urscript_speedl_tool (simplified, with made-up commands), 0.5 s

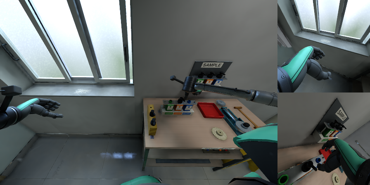R 347 418 465, 19 97 16, 74 -25 63, 56, tips 15 12 124, 24 82 125, 6 82 125, -10 40 66, -22 39 60. L -370 346 271, 42 82 38, 66 1 -75, 64, tips 15 -7 124, 21 -86 125, 4 -86 126, -12 -87 121, -28 -89 109. Base. Camera 600, 1 65 76, 100 -1 0

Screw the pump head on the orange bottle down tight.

right: speedl(in_tool([-0.007, -0.060, -0.015, 0.43, 0.00, 0.00]), a=5)
right: rq_move(106)
right: set_thumb([0.000, 0.000, 0.000])
right: set_index([0.000, 0.000, 0.000])
right: set_middle([0.000, 0.000, 0.000])
right: set_ring([0.000, 0.000, 0.000])
right: set_little([0.000, 0.000, 0.000])
left: speedl(in_tool([0.000, 0.000, 0.000, 0.00, 0.00, 0.00]), a=5)
left: rq_move(85)
left: set_thumb([0.000, 0.000, 0.000])
left: set_index([0.000, 0.000, 0.000])
left: set_middle([0.000, 0.000, 0.000])
left: set_ring([0.000, 0.000, 0.000])
left: set_little([0.000, 0.000, 0.000])
set_base([0.000, 0.000, 0.000])
